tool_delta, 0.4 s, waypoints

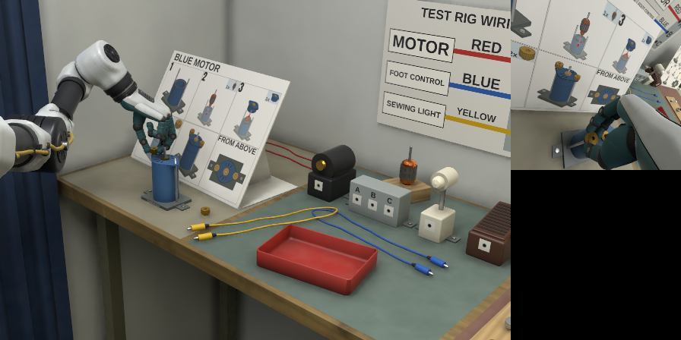R -214 498 1356, 0 100 0, 99 0 16, 12, tips 16 32 125, 24 59 126, 6 59 125, -10 40 61, -21 40 55. Base. Camera 1477, 1 38 93, 100 -2 0

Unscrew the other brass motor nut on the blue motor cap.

R499500500500500426488t499513496i499494498m500497498r500501496l500500498 B500500500
